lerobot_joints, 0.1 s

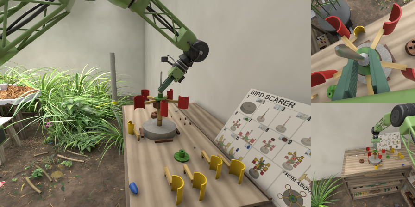R joints -2 47 76 14 93 -160, 869 86 230, -58 23 -79, 37 93 0, 20. Torso joints 591. Base. Camera 616 -593 413, 31 90 -32, 95 -32 3
{"j1.pos": -1.9, "j2.pos": 46.9, "j3.pos": 75.7, "j4.pos": 14.2, "j5.pos": 93.1, "j6.pos": -160.4, "grip.pos": 20, "t1.pos": 591.2, "forward.pos": 0.0, "left.pos": 0.0, "turn_left.pos": 0.0}

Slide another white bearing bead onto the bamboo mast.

{"j1.pos": -1.9, "j2.pos": 46.9, "j3.pos": 75.7, "j4.pos": 14.2, "j5.pos": 93.0, "j6.pos": -160.4, "grip.pos": 0, "t1.pos": 591.2, "forward.pos": 0.0, "left.pos": -0.1, "turn_left.pos": 0.0}
